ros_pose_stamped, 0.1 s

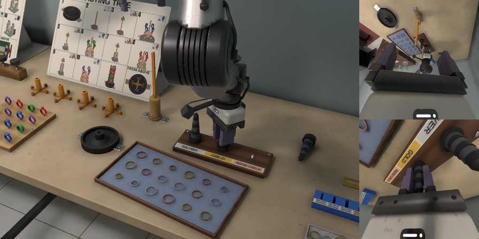R 122 -269 58, -1 0 -100, 69 72 -1, 20. L 279 14 319, -20 -18 -96, 67 -74 0, 94. Base. Camera -669 -430 670, 77 27 -57, 34 -94 0
right_pose: {position: {x: 0.1218, y: -0.2687, z: 0.0577}, orientation: {x: -0.372, y: -0.928, z: 0.002, w: 0.003}}
right_gripper: {position: 0.0205}
left_pose: {position: {x: 0.2794, y: 0.0138, z: 0.3195}, orientation: {x: 0.924, y: 0.357, z: -0.126, w: 0.049}}
left_gripper: {position: 0.0940}
base: {forward: 0.0000, left: 0.0000, turn_left: 0.000}

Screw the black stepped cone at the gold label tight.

right_pose: {position: {x: 0.1218, y: -0.2687, z: 0.0577}, orientation: {x: -0.372, y: -0.928, z: 0.003, w: 0.003}}
right_gripper: {position: 0.0315}
left_pose: {position: {x: 0.2790, y: 0.0133, z: 0.3193}, orientation: {x: 0.924, y: 0.357, z: -0.127, w: 0.049}}
base: {forward: -0.0001, left: 0.0001, turn_left: 0.000}
